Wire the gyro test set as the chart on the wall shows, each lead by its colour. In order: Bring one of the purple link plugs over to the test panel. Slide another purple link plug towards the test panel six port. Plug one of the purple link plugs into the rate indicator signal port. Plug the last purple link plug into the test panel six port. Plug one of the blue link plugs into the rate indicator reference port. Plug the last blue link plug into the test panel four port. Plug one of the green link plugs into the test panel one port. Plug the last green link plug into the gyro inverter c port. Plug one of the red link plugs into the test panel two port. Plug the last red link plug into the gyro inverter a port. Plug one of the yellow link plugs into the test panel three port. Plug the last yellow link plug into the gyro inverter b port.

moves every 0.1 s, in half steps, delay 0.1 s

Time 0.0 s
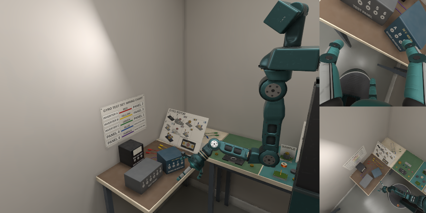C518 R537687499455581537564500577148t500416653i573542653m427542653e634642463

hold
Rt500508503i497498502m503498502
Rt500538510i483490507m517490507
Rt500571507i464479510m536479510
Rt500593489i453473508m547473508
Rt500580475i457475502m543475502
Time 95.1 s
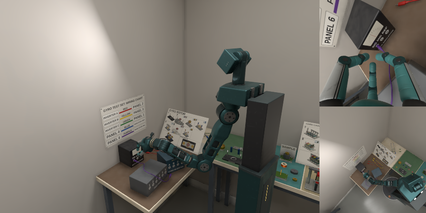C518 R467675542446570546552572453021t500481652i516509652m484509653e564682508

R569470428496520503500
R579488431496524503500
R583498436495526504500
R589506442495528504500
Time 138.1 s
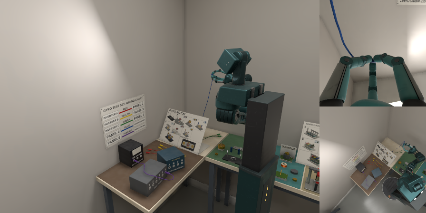C518 R602567618416483551463451421008t500489648i510506649m487508651e642634572

hold
hold
hold
hold
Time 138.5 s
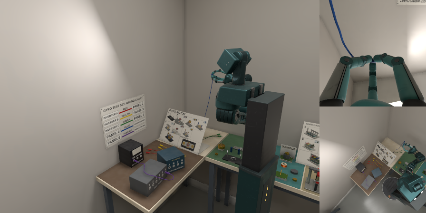C518 R602567618416483551463451421008t500489648i510506649m487508651e642634572

hold
hold
hold
hold
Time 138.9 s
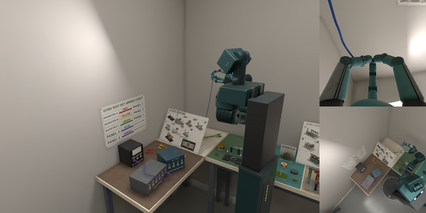C518 R602567618416483551463451421008t500489648i510506649m487508651e642634572

hold
hold
hold
hold
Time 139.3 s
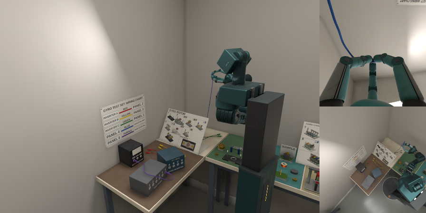C518 R602567618416483551463451421008t500489648i510506649m487508651e642634572

hold
hold
hold
hold
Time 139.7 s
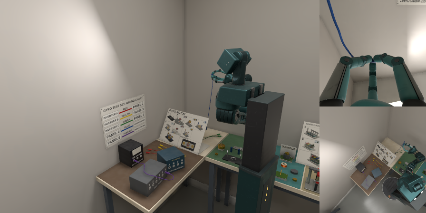C518 R602567618416483551463451421008t500489648i510506649m487508651e642634572

hold
hold
hold
hold
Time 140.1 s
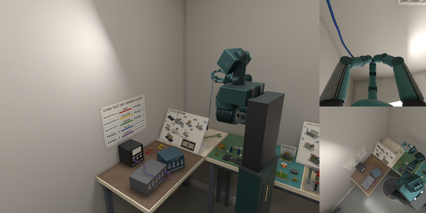C518 R602567618416483551463451421008t500489648i510506649m487508651e642634572

hold
hold
hold
hold
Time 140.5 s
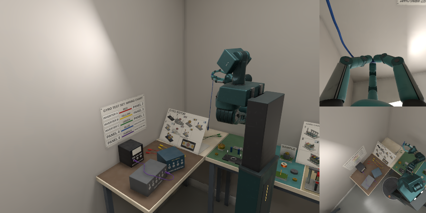C518 R602567618416483551463451421008t500489648i510506649m487508651e642634572

hold
hold
hold
hold
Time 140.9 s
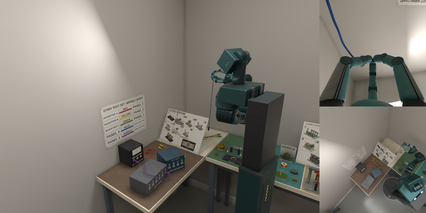C518 R602567618416483551463451421008t500489648i510506649m487508651e642634572

hold
hold
hold
hold
